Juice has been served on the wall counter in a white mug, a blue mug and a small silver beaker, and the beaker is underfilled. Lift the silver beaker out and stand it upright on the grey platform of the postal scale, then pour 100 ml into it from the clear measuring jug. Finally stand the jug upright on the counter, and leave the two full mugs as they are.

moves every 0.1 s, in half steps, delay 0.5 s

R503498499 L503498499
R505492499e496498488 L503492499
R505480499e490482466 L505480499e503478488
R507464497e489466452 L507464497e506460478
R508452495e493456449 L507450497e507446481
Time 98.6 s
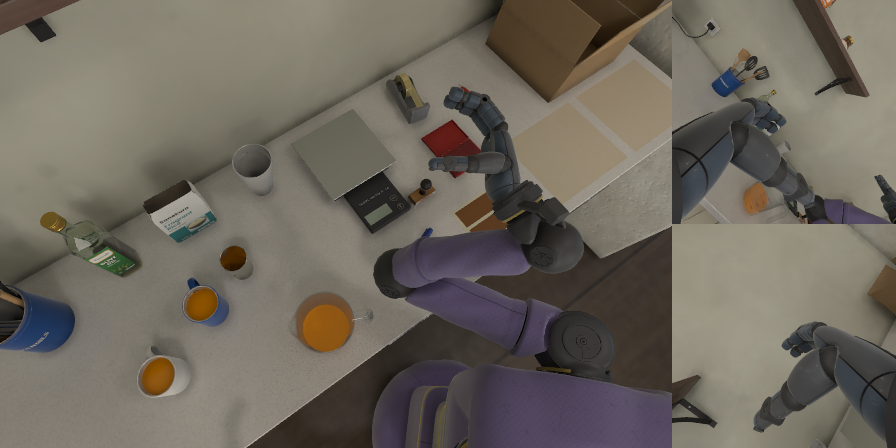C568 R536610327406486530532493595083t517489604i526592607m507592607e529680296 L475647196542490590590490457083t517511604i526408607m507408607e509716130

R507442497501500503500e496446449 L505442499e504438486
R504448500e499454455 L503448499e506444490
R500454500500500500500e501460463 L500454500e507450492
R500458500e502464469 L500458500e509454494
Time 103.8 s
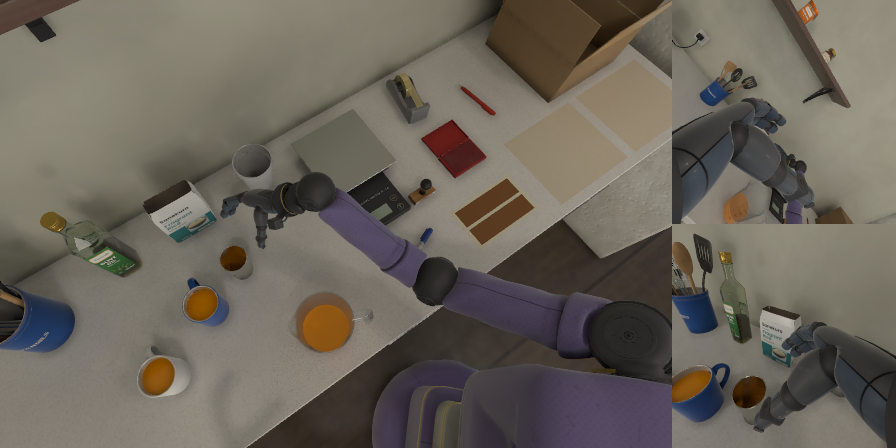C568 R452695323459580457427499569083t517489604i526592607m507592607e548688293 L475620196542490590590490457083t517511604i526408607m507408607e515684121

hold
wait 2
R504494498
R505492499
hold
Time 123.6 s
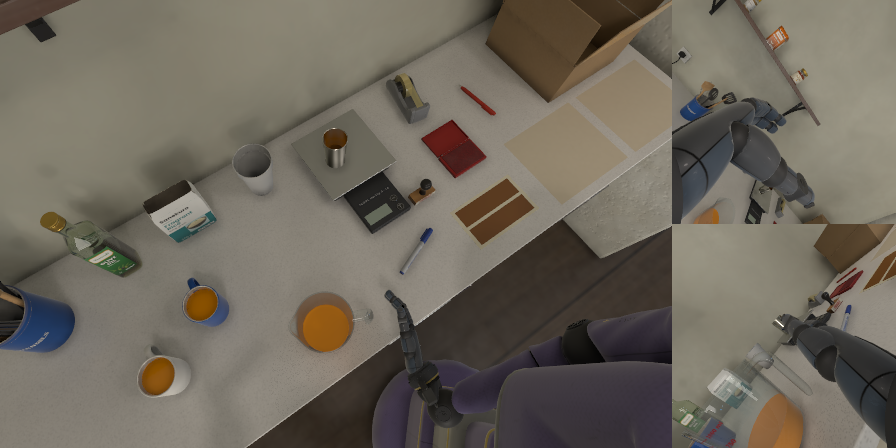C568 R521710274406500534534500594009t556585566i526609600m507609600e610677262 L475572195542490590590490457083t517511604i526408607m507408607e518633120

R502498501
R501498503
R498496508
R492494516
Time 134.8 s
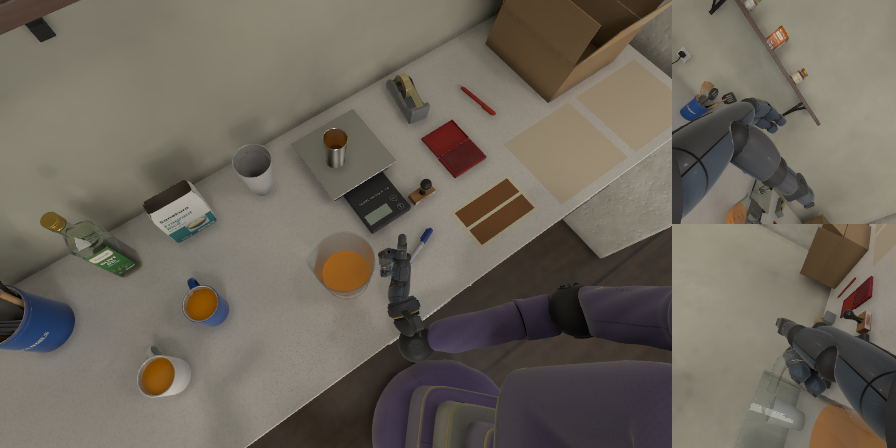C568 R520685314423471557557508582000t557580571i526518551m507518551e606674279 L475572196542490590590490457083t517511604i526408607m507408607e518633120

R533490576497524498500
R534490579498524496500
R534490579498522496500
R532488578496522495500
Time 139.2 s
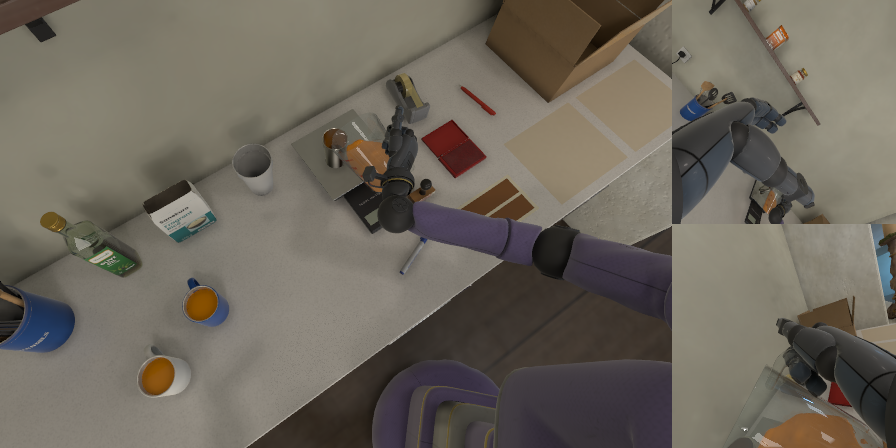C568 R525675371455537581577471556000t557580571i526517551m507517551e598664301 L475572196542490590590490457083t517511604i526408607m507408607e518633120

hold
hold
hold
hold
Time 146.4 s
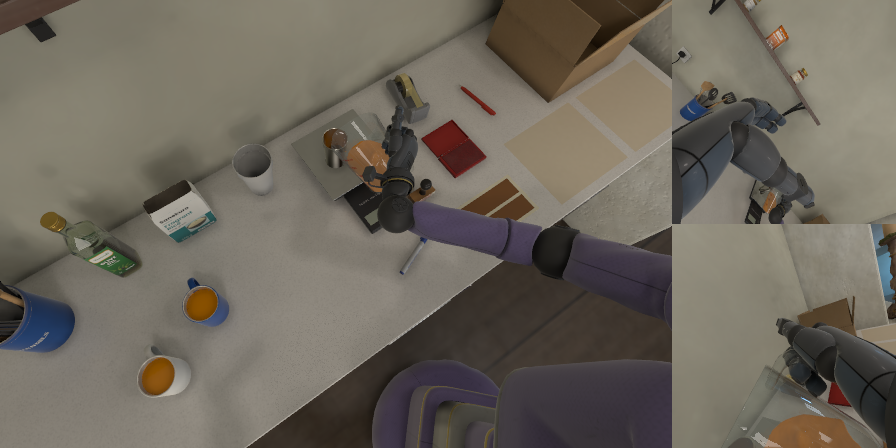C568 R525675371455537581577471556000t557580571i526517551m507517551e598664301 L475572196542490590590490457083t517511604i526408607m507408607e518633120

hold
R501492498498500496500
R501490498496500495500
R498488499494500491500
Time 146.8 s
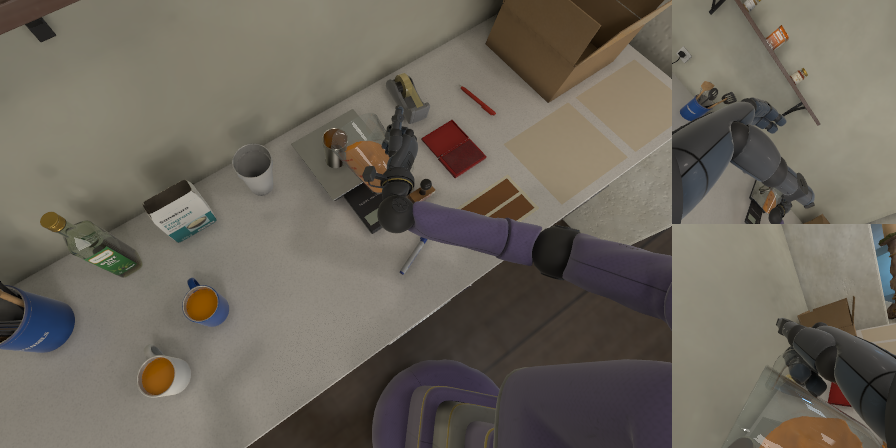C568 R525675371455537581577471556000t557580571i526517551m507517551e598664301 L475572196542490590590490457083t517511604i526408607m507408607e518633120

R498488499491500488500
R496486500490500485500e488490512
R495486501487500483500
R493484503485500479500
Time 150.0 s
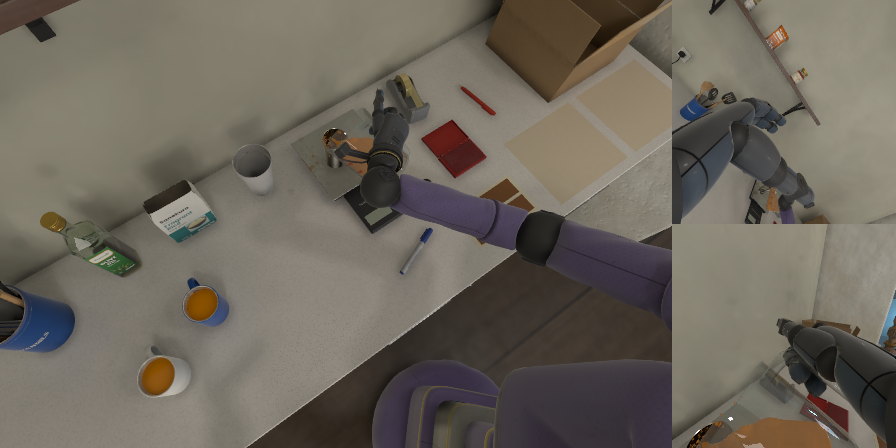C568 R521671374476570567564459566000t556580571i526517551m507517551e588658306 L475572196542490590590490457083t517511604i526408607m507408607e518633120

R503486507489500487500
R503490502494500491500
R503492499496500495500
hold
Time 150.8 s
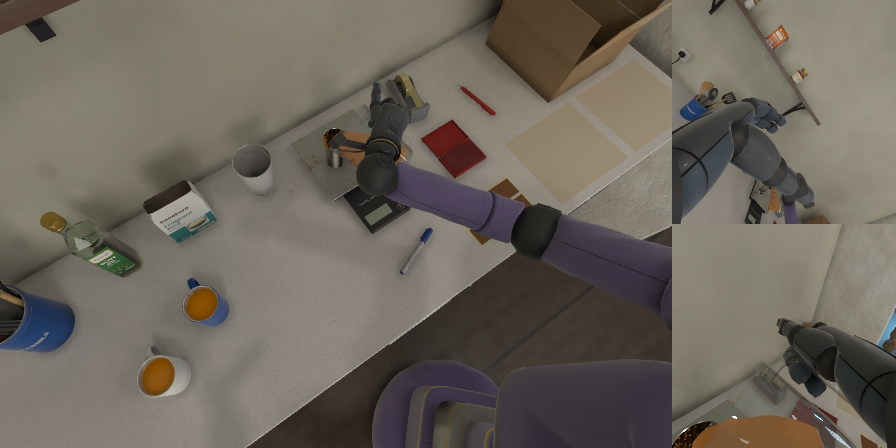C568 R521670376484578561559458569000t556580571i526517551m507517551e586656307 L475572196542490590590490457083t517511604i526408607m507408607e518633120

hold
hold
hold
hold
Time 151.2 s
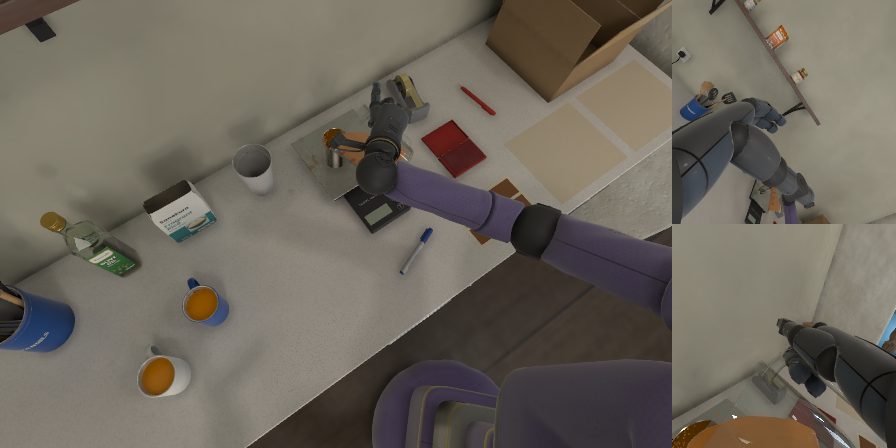C568 R521669376485578561559458569000t556580571i526517551m507517551e585655307 L475572196542490590590490457083t517511604i526408607m507408607e518633120

hold
hold
hold
hold
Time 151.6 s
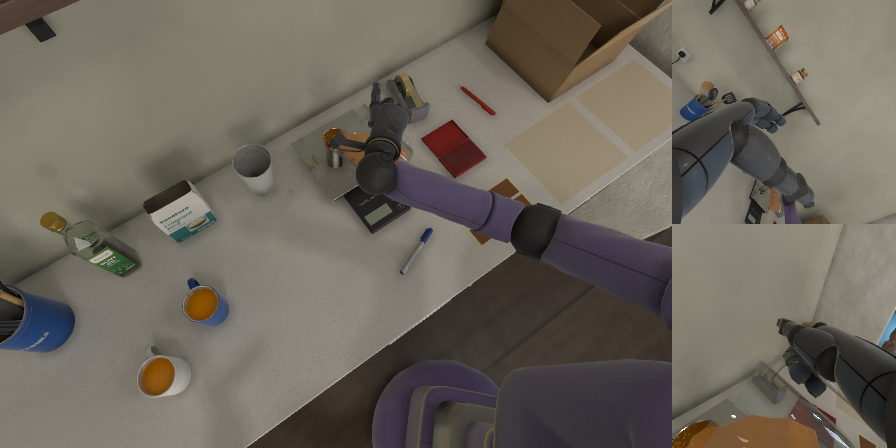C568 R521669376485578561559458569000t556580571i526517551m507517551e586655307 L475572196542490590590490457083t517511604i526408607m507408607e518633120

hold
hold
hold
R504492498501500503500
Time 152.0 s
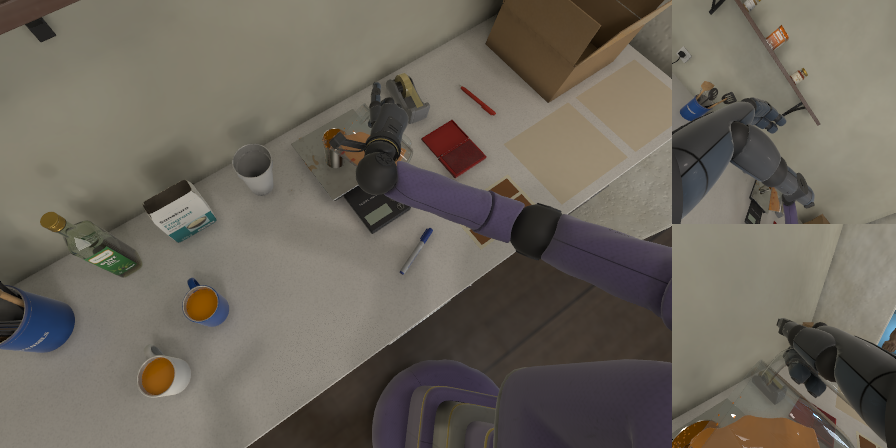C568 R521670376485578561559458569000t556580571i526517551m507517551e586655307 L475572196542490590590490457083t517511604i526408607m507408607e518633120

R505492496503500507500
R507494492506500509500
R506494490509500512500
R509494489510500515500
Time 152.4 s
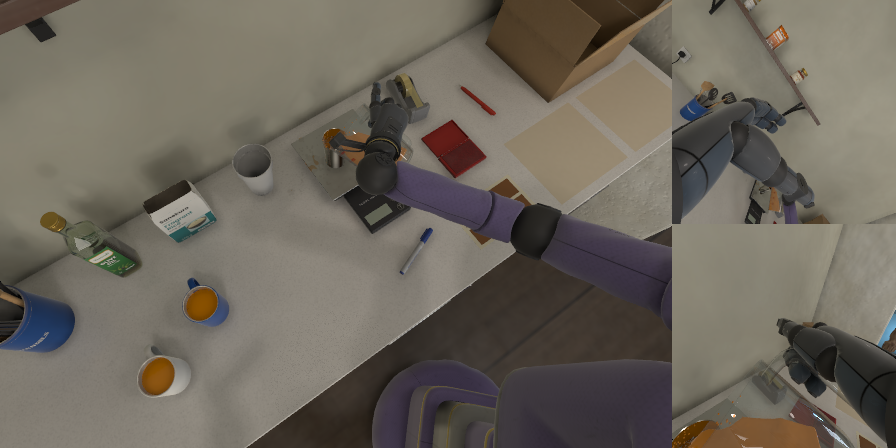C568 R521670376485578561559458569000t556580571i526517551m507517551e586655307 L475572196542490590590490457083t517511604i526408607m507408607e518633120

R511494490510500518500
R512494488513500522500
R512498488513500522500
R514500488514500520500
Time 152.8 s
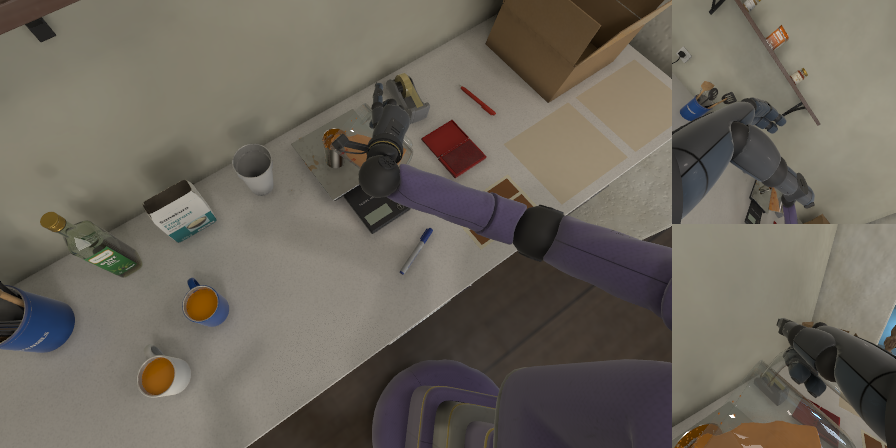C568 R522669375480574565561458567000t556580571i526517551m507517551e588657307 L475572196542490590590490457083t517511604i526408607m507408607e518633120

R514500488514500520500
R514502488513500522500
R517504487514500523500
R517504487514500523500
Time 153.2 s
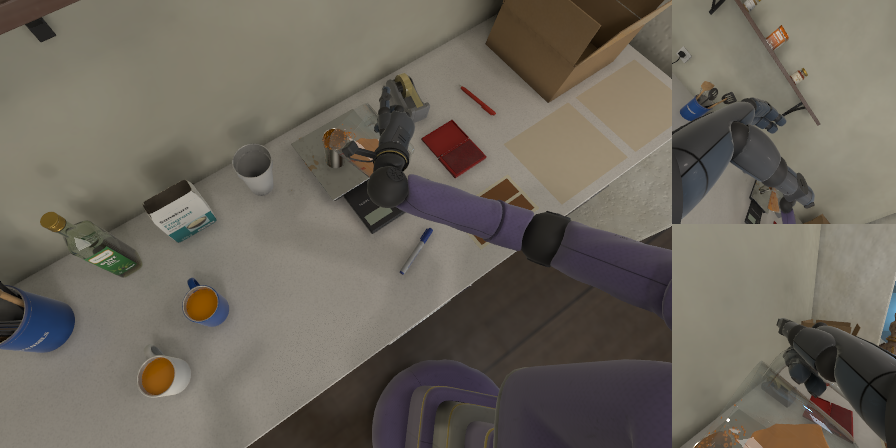C568 R524669374470564571567461563000t556580571i526517551m507517551e592660305 L475572196542490590590490457083t517511604i526408607m507408607e518633120

R517504487513500522500
R517504487513500522500
R520504486514500523500
R521504485516500524500
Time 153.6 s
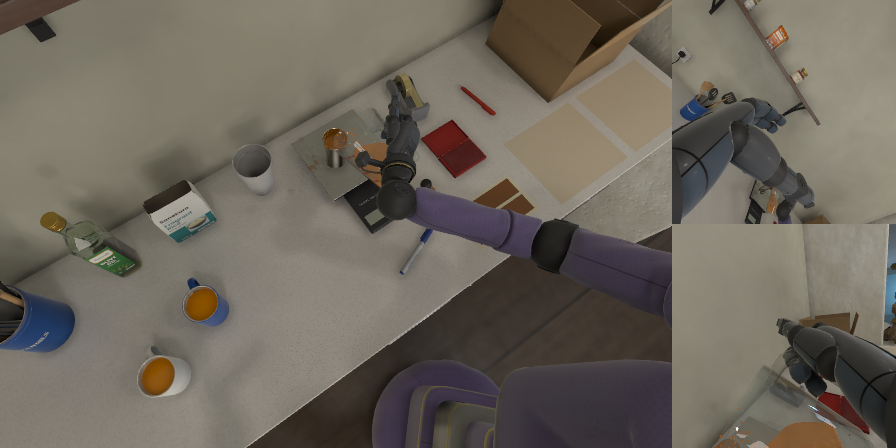C568 R526670372461550577573466559000t556580571i526517550m507517550e598663302 L475572196542490590590490457083t517511604i526408607m507408607e518633120

R521504485516500524500
R522504483516500524500
R524504484515500525500
R524508484513500524500
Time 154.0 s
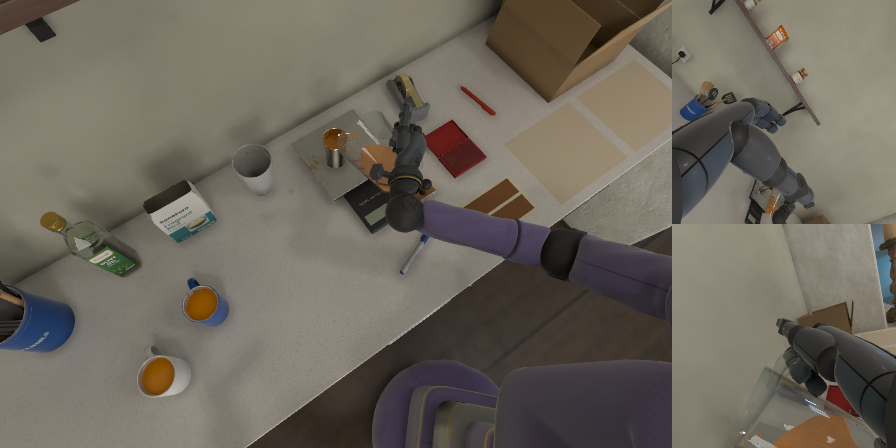C568 R529671370455536581577471556000t557580571i526517551m507517551e601665300 L475572196542490590590490457083t517511604i526408607m507408607e518633120

R524508484515500525500
R524512484516500524500
R523514486516500524500e503502495
R521516485515502525500e499502495
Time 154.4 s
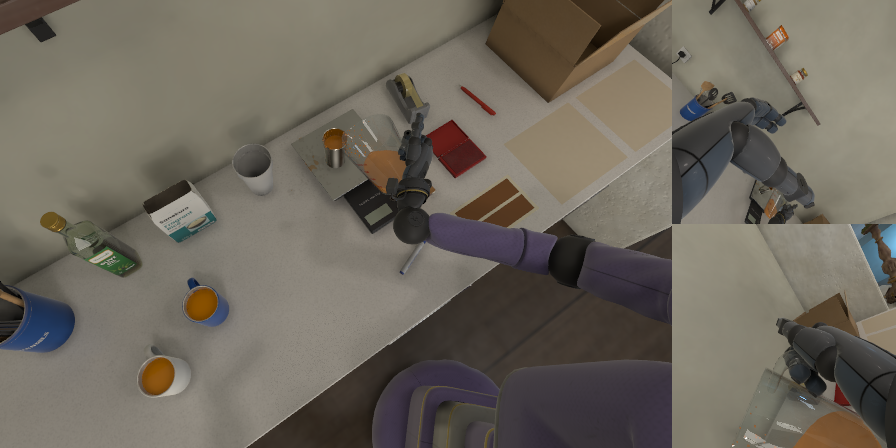C568 R534672366449515585582479553000t557580571i526517551m507517551e606668297 L475572196542490590590490457083t517511604i526408607m507408607e518633120

R520514486515502525500
R517516487515500525500
R516516489514500523500
R512514491512500519500
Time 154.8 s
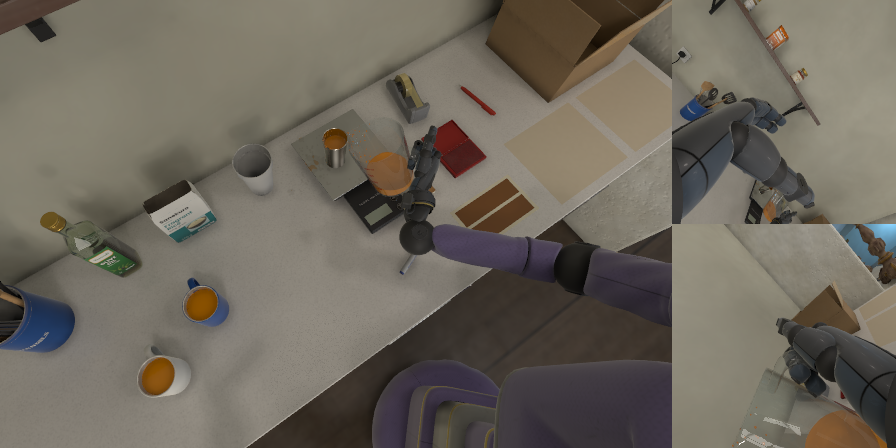C568 R538675363448496585585487551000t557580571i526517551m507517551e609669295 L475572196542490590590490457083t517511604i526408607m507408607e518633120

R511510493510500518500
R508508495508500514500
R507504497504500509500
R504498498501500505500
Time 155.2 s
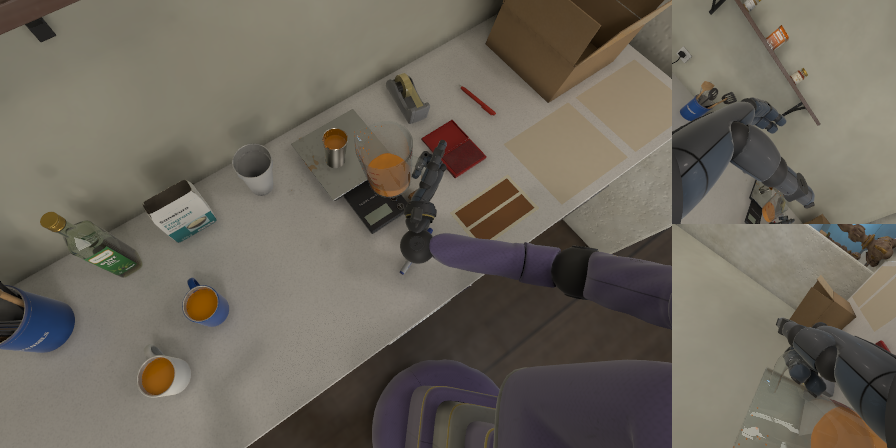C568 R542679361451478584587496550000t557580571i526517551m507517551e607670293 L475572196542490590590490457083t517511604i526408607m507408607e518633120

R504496498
hold
R503496499502500501500
hold
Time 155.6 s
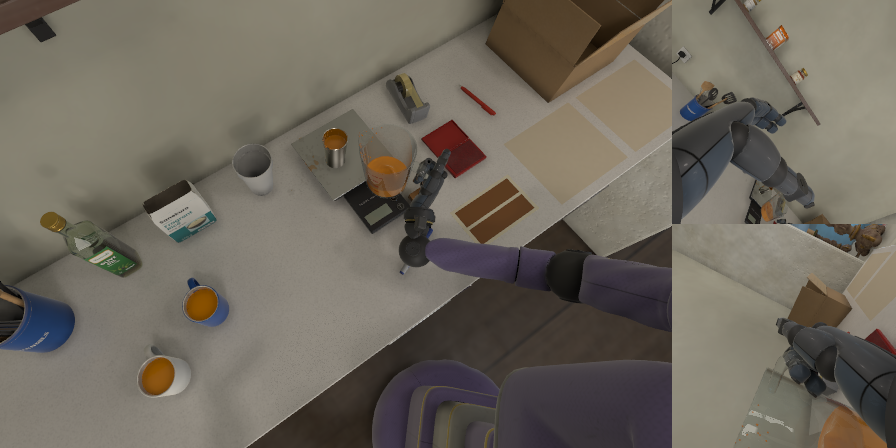C568 R543682360453468582587502550000t557580571i526517551m507517551e605670292 L475572196542490590590490457083t517511604i526408607m507408607e518633120

hold
hold
hold
hold
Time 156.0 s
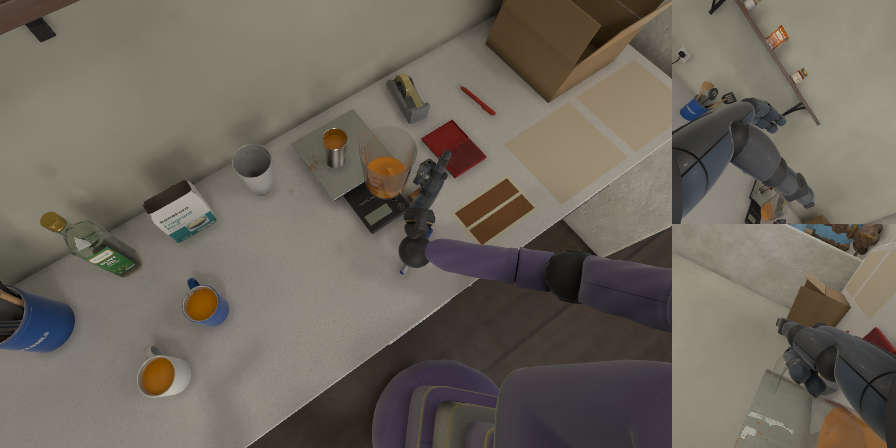C568 R544682360453468582587502550000t557580571i526517551m507517551e605670292 L475572196542490590590490457083t517511604i526408607m507408607e518633120

hold
hold
hold
hold
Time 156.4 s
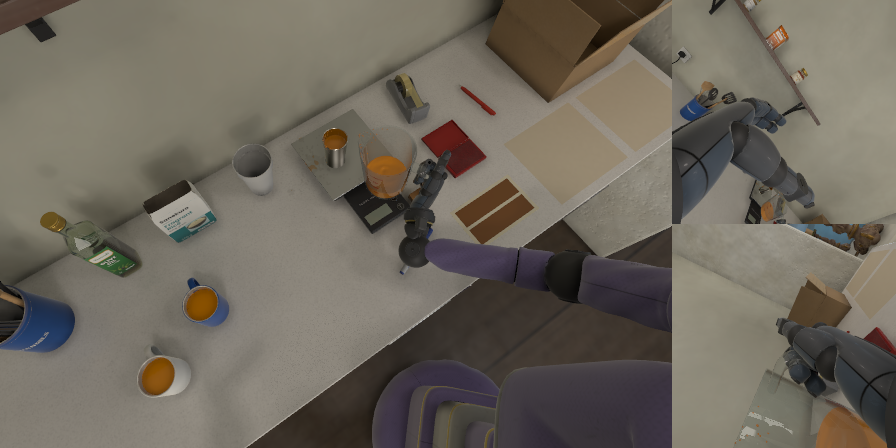C568 R543682360453467582587502550000t557580571i526517551m507517551e605670292 L475572196542490590590490457083t517511604i526408607m507408607e518633120

hold
hold
hold
hold
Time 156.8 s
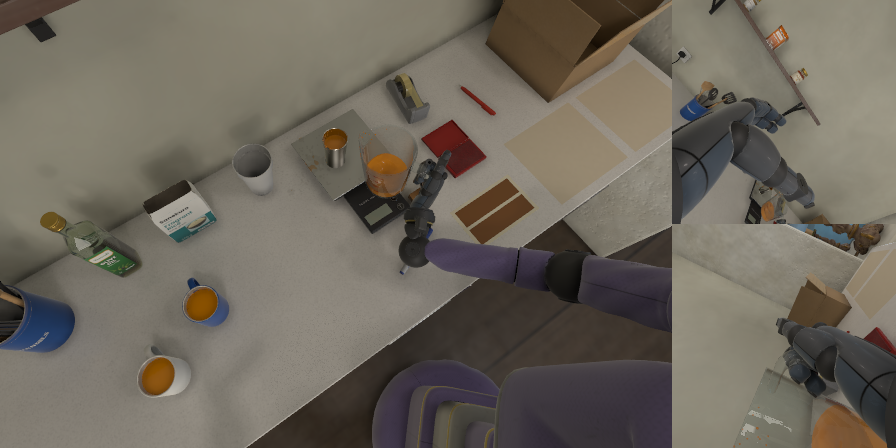C568 R544682360453467582587502550000t557580571i526517551m507517551e605670292 L475572196542490590590490457083t517511604i526408607m507408607e518633120

hold
hold
hold
hold
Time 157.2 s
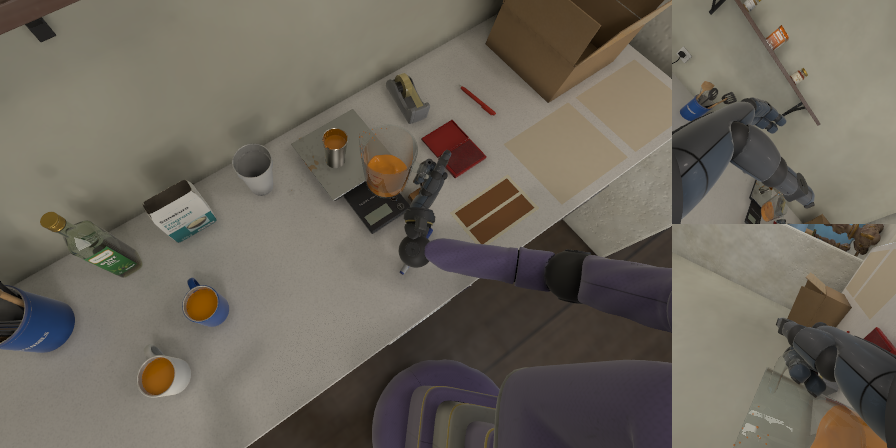C568 R544682360453467582587502550000t557580571i526517551m507517551e605670292 L475572196542490590590490457083t517511604i526408607m507408607e518633120

hold
hold
hold
hold
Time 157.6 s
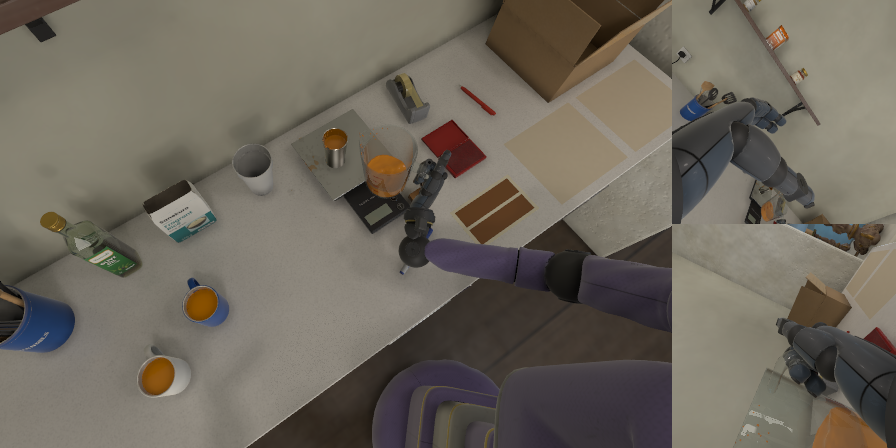C568 R544682360453467582587502550000t557580571i526517551m507517551e605670292 L475572196542490590590490457083t517511604i526408607m507408607e518633120

hold
hold
hold
hold
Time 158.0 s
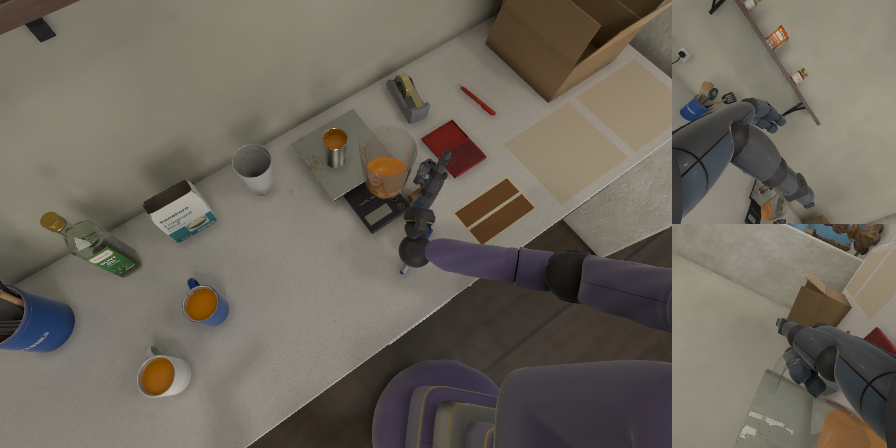C568 R544682360453467582587502550000t557580571i526517551m507517551e605670292 L475572196542490590590490457083t517511604i526408607m507408607e518633120

hold
hold
hold
hold
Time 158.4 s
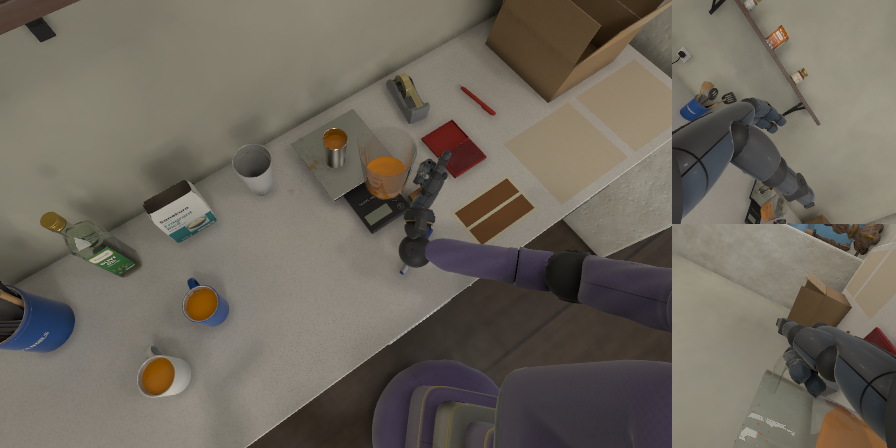C568 R544682360453467582587502550000t557580571i526517551m507517551e605670292 L475572196542490590590490457083t517511604i526408607m507408607e518633120

hold
hold
hold
hold
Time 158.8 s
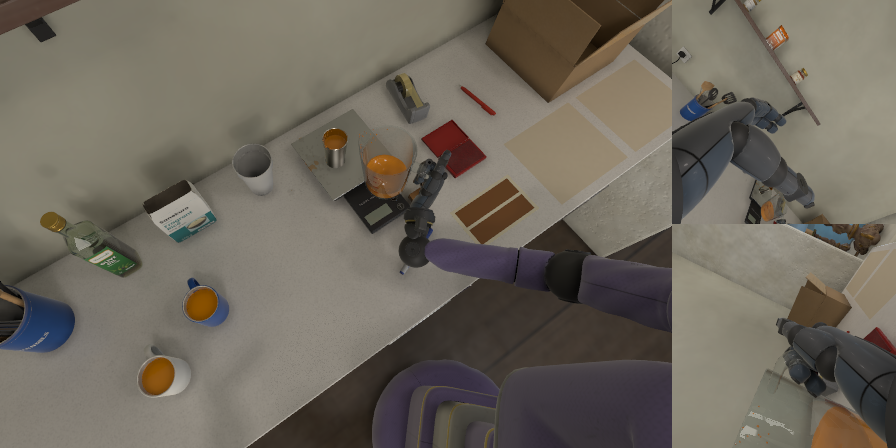C568 R544682360453467582587502550000t557580571i526517551m507517551e605670292 L475572196542490590590490457083t517511604i526408607m507408607e518633120

hold
hold
hold
hold
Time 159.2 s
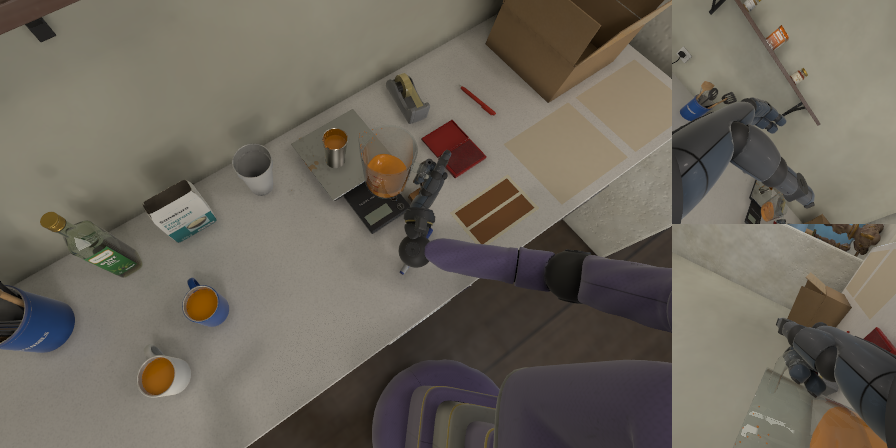C568 R544682360453467582587502550000t557580571i526517551m507517551e605670292 L475572196542490590590490457083t517511604i526408607m507408607e518633120

hold
hold
hold
hold
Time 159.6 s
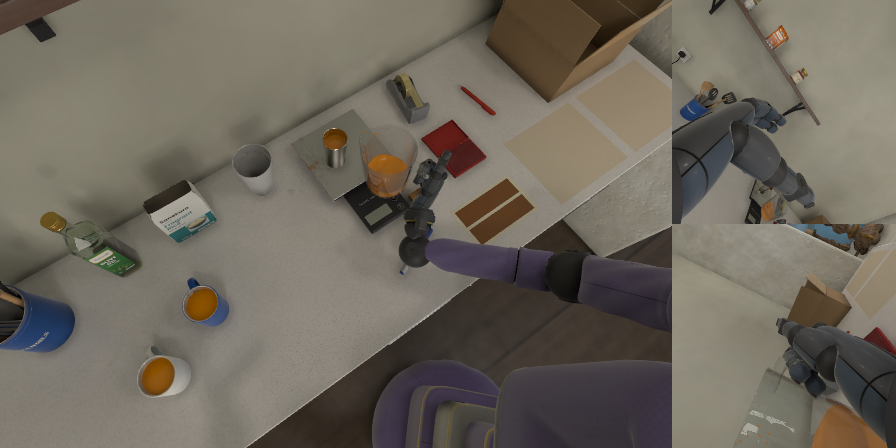C568 R544682360453467582587502550000t557580571i526517551m507517551e605670292 L475572196542490590590490457083t517511604i526408607m507408607e518633120

hold
hold
hold
hold
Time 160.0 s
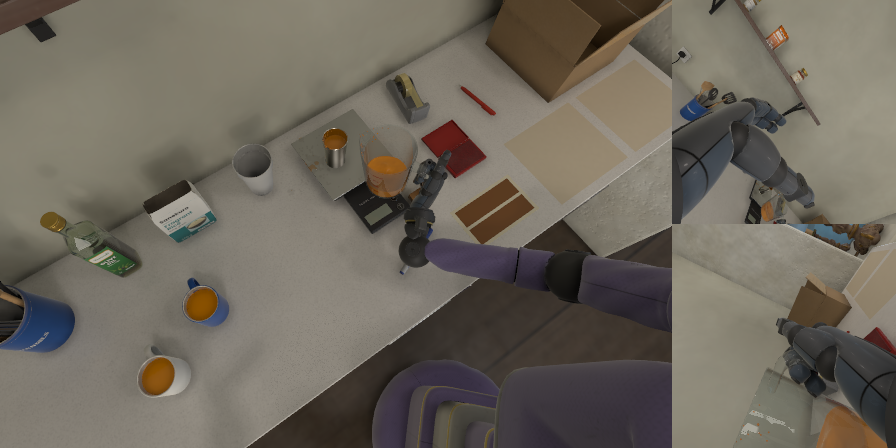C568 R544682360453467582587502550000t557580571i526517551m507517551e605670292 L475572196542490590590490457083t517511604i526408607m507408607e518633120

hold
hold
hold
hold
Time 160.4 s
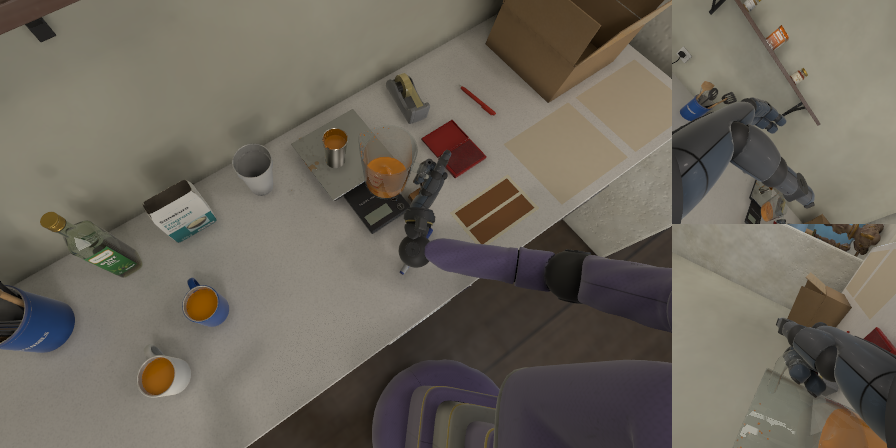C568 R544682360453467582587502550000t557580571i526517551m507517551e605670292 L475572196542490590590490457083t517511604i526408607m507408607e518633120

hold
hold
hold
hold
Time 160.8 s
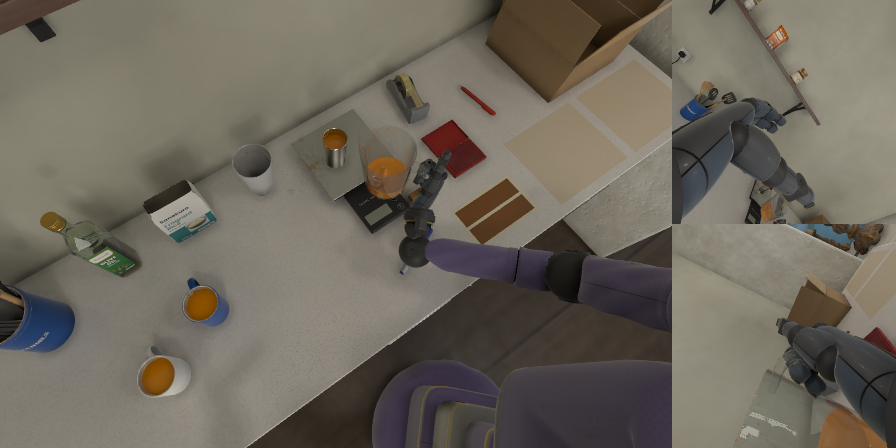C568 R544682360453467582587502550000t557580571i526517551m507517551e605670292 L475572196542490590590490457083t517511604i526408607m507408607e518633120

hold
hold
hold
hold
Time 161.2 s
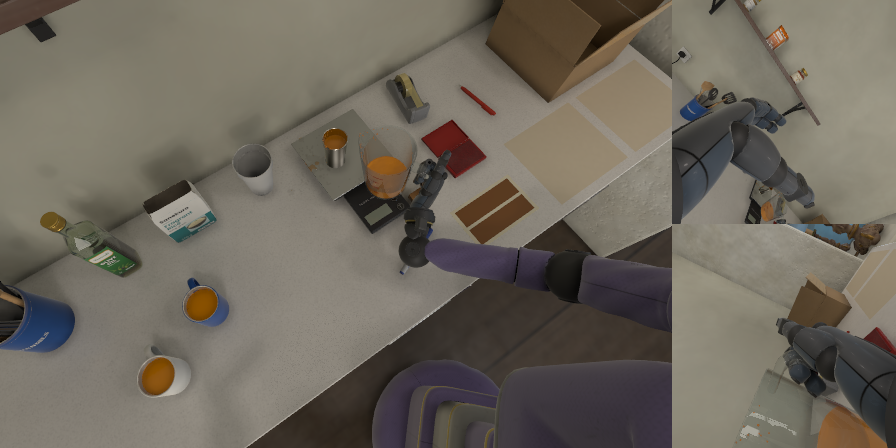C568 R544682360453467582587502550000t557580571i526517551m507517551e605670292 L475572196542490590590490457083t517511604i526408607m507408607e518633120

hold
hold
hold
hold
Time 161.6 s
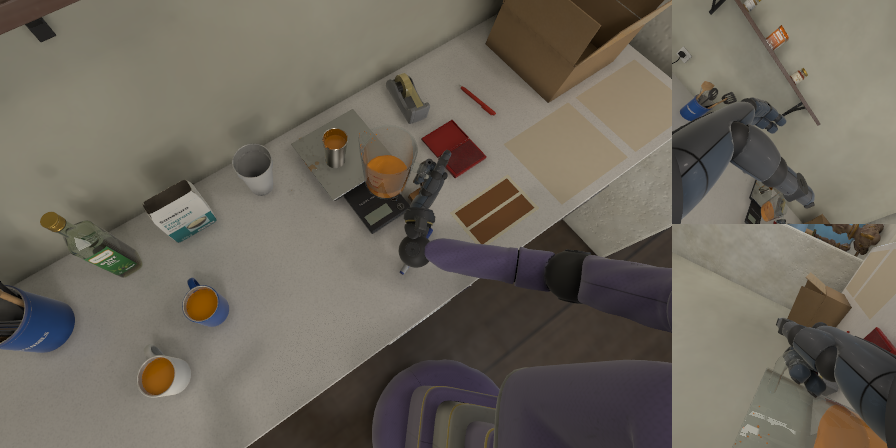C568 R544682360453467582587502550000t557580571i526517551m507517551e605670292 L475572196542490590590490457083t517511604i526408607m507408607e518633120

hold
hold
hold
hold
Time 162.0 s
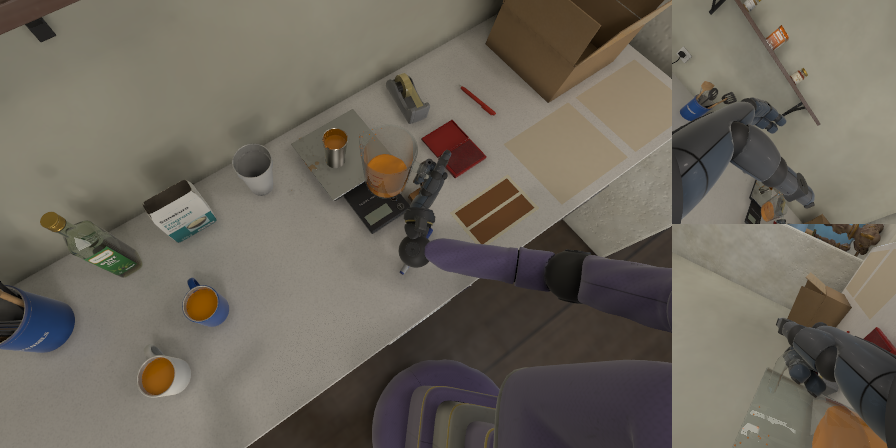C568 R544682360453467582587502550000t557580571i526517551m507517551e605670292 L475572196542490590590490457083t517511604i526408607m507408607e518633120

hold
hold
hold
hold
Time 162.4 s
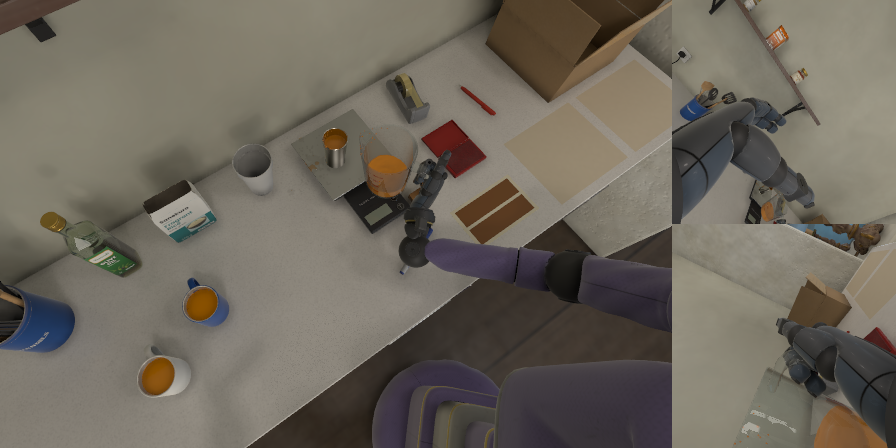C568 R544682360453467582587502550000t557580571i526517551m507517551e605670292 L475572196542490590590490457083t517511604i526408607m507408607e518633120

hold
hold
hold
hold
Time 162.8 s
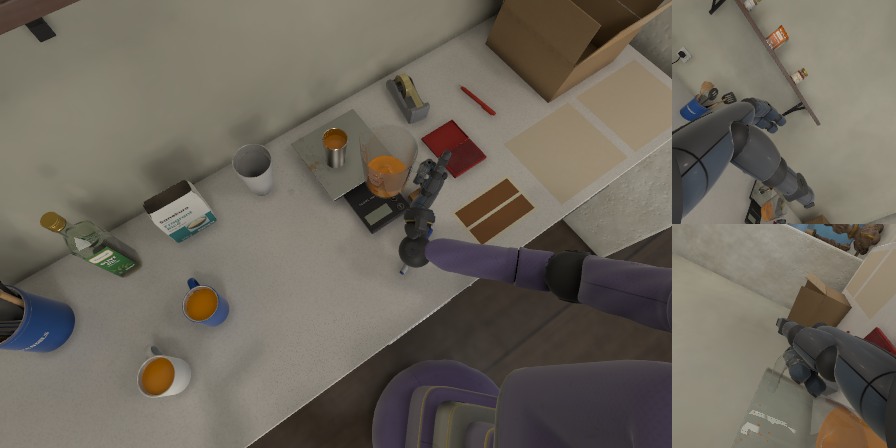C568 R544682360453467582587502550000t557580571i526517551m507517551e605670292 L475572196542490590590490457083t517511604i526408607m507408607e518633120

hold
hold
hold
hold
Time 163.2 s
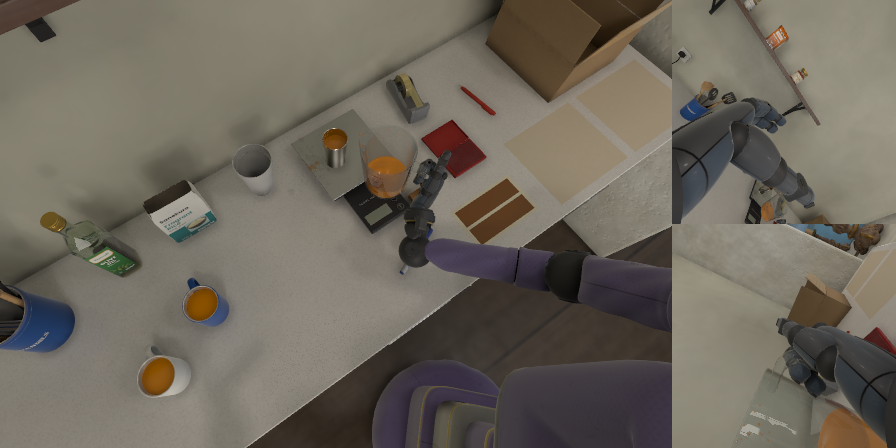C568 R544682360453467582587502550000t557580571i526517551m507517551e605670292 L475572196542490590590490457083t517511604i526408607m507408607e518633120

hold
hold
hold
hold
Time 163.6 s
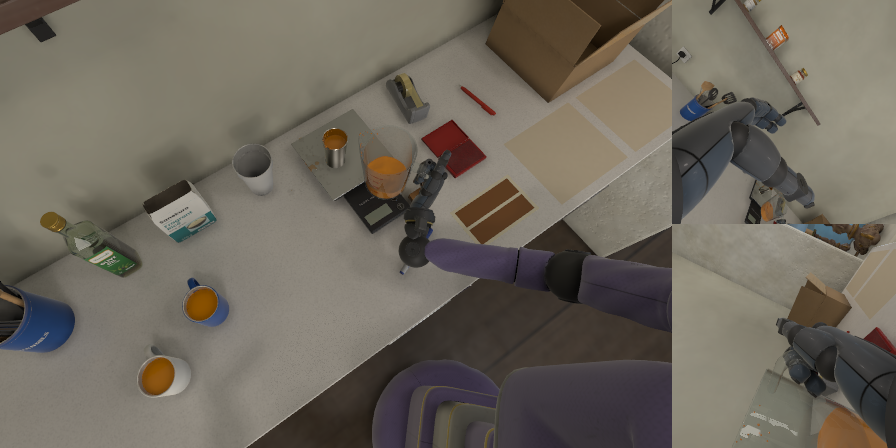C568 R544682360453467582587502550000t557580571i526517551m507517551e605670292 L475572196542490590590490457083t517511604i526408607m507408607e518633120

hold
hold
hold
hold
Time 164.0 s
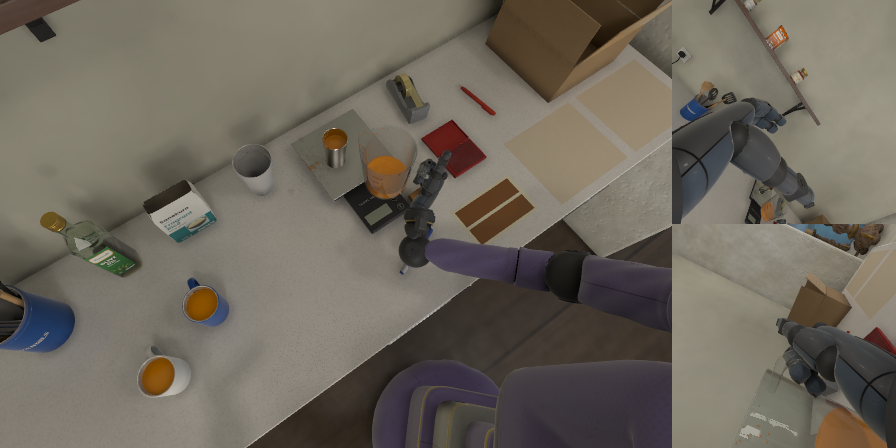C568 R544682360453467582587502550000t557580571i526517551m507517551e605670292 L475572196542490590590490457083t517511604i526408607m507408607e518633120

hold
hold
hold
hold
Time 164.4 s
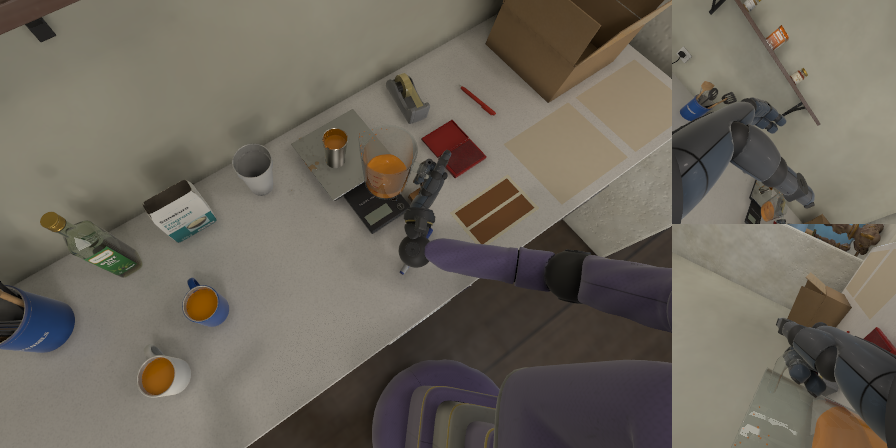C568 R544682360453467582587502550000t557580571i526517551m507517551e605670292 L475572196542490590590490457083t517511604i526408607m507408607e518633120

hold
hold
hold
hold
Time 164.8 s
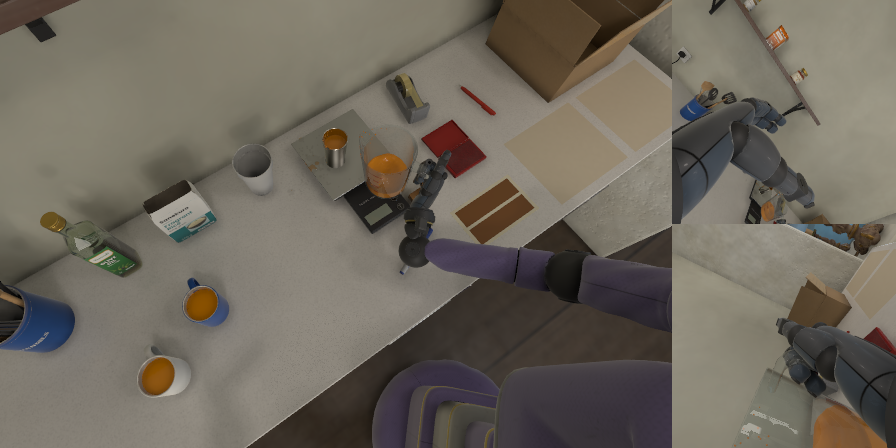C568 R544682360453467582587502550000t557580571i526517551m507517551e605670292 L475572196542490590590490457083t517511604i526408607m507408607e518633120

hold
hold
hold
hold
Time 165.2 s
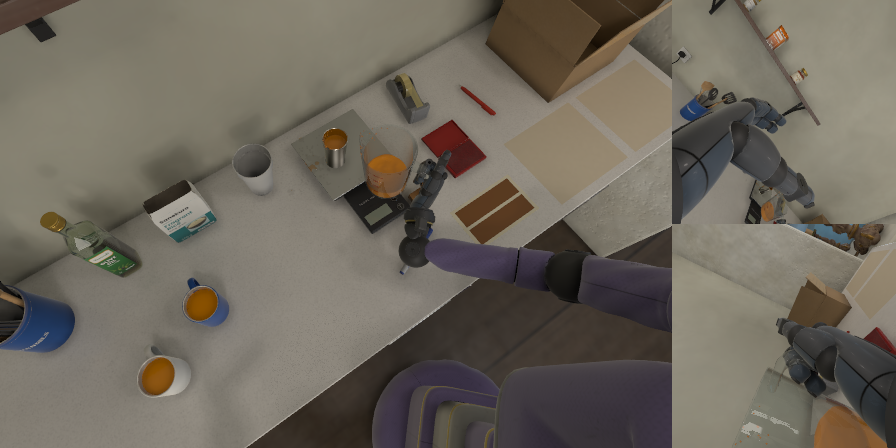C568 R544682360453467582587502550000t557580571i526517551m507517551e605670292 L475572196542490590590490457083t517511604i526408607m507408607e518633120

hold
hold
hold
hold
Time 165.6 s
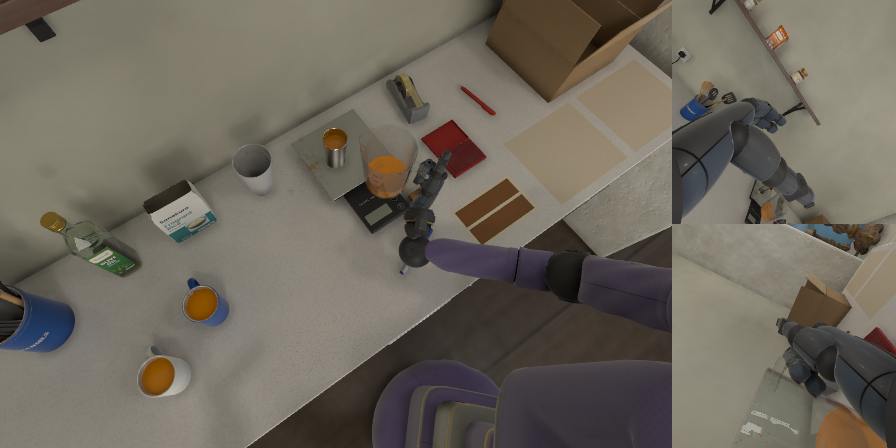C568 R544682360453467582587502550000t557580571i526517551m507517551e605670292 L475572196542490590590490457083t517511604i526408607m507408607e518633120

hold
hold
hold
hold
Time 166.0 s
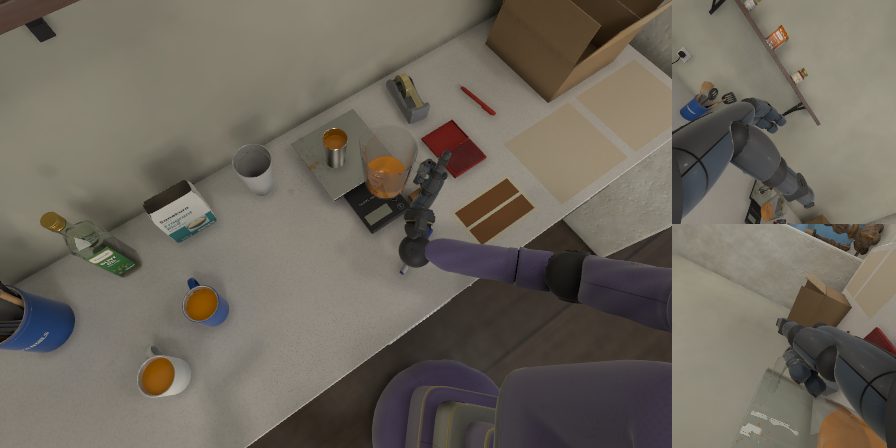C568 R544682360453467582587502550000t557580571i526517551m507517551e605670292 L475572196542490590590490457083t517511604i526408607m507408607e518633120

hold
R501494498
R501494498499500502500
R498492499496500500500
